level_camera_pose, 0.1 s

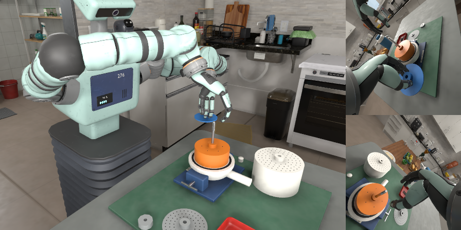R 107 262 612, 0 100 0, 77 0 -64, 52, tips 13 7 104, 20 71 105, 5 72 105. L 116 341 801, 0 100 0, -17 0 98, 19, tips 12 -22 105, 20 -53 105, 6 -53 105. Base. Camera 491, 0 40 92, 100 0 0
R527565403500600500577500436052t500500500i500500500m500500500 L529585450500600500483500598019t500500500i500500500m500500500 B500500500

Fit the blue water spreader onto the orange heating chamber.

R522567392t500501500 L529575448500600500484500599004t502487497i499507498m499505498
